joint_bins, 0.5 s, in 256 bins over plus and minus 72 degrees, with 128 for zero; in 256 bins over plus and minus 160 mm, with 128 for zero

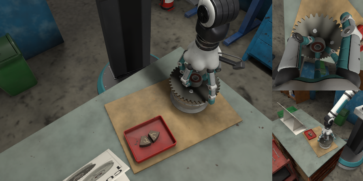R joints 0 40 100 -1 40 109, 612 -4 127, 0 -1 -100, -33 -94 1, 40, tips 0 -28 146, 89 -29 145, 16 23 146, -17 23 146, -94 -31 144. Torso joints 803. Base. Camera 924 -315 674, -52 18 -83, 38 92 -4

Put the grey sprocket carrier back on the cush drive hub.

128 130 128 128 127 128 41 128 123 131 128 128 128 131 131 131 125 131 131 129 128 129 128 128 128 128
